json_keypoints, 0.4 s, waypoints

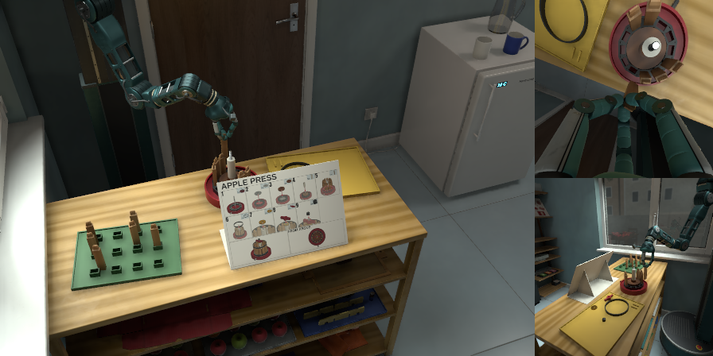R 395 342 207, 4 16 -99, -21 -96 -17, 6, tips 0 -10 152, 10 6 153, -10 6 153. Base. Camera 1909 -59 1344, -71 26 -65, 35 94 -1
{"arm": {"points": [390.9, 322.1, 325.7, 398.3, 354.1, 209.5, 392.7, 329.1, 205.2], "thumb": [0.0, -10.0, 152.1], "index": [10.4, 6.0, 153.1], "middle": [-10.4, 6.0, 153.0]}, "base": [0.0, 0.0, 0.000]}

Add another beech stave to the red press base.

{"arm": {"points": [410.4, 339.0, 290.7, 417.3, 368.8, 174.3, 412.8, 349.6, 170.8], "thumb": [0.0, -10.3, 151.4], "index": [1.3, 0.9, 148.2], "middle": [-1.9, 1.5, 148.6]}}
